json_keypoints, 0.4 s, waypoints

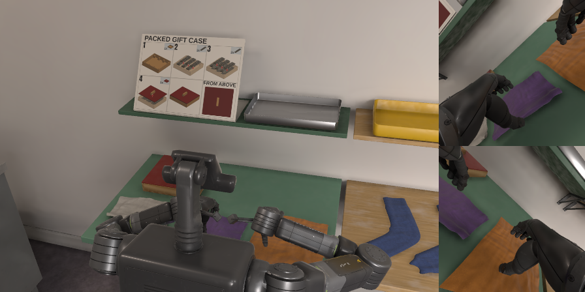R 455 -102 835, 23 0 -97, 97 11 23, 75, tips 15 1 125, 21 92 126, 4 92 126, -12 92 122, -27 90 109. L 454 99 835, 23 0 -97, -97 10 -23, 75, tips 15 -2 125, 21 -92 125, 4 -92 125, -13 -93 122, -28 -92 108. Base. Camera -593 -326 1788, 81 29 -50, 31 -95 -5
{"right": {"points": [428.1, -102.1, 951.9, 409.3, -107.6, 824.3, 501.5, -96.9, 845.8], "thumb": [14.9, 1.5, 124.6], "index": [20.9, 91.8, 125.7], "middle": [4.0, 91.7, 125.5], "ring": [-12.4, 92.3, 121.7], "little": [-27.0, 90.0, 108.8]}, "left": {"points": [426.2, 98.3, 951.5, 408.0, 103.3, 823.8, 500.1, 94.1, 845.7], "thumb": [14.9, -1.6, 124.6], "index": [21.1, -91.5, 125.3], "middle": [3.9, -91.9, 125.2], "ring": [-13.0, -92.9, 121.5], "little": [-27.6, -92.0, 108.2]}, "base": [0.0, 0.0, 0.000]}

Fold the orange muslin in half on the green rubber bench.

{"right": {"points": [427.8, -103.0, 952.0, 408.9, -108.3, 824.3, 501.4, -97.5, 845.9], "index": [20.8, 92.0, 125.6], "middle": [4.0, 91.6, 125.5], "ring": [-12.3, 92.5, 121.7], "little": [-27.9, 93.4, 107.2]}, "left": {"points": [425.8, 97.6, 951.7, 407.7, 102.5, 824.0, 499.7, 93.4, 846.0], "thumb": [15.0, -1.7, 124.6], "index": [21.0, -91.7, 125.3], "middle": [3.9, -92.1, 125.2], "ring": [-13.0, -93.1, 121.5], "little": [-27.6, -93.4, 107.2]}, "base": [1.9, -107.4, 0.006]}
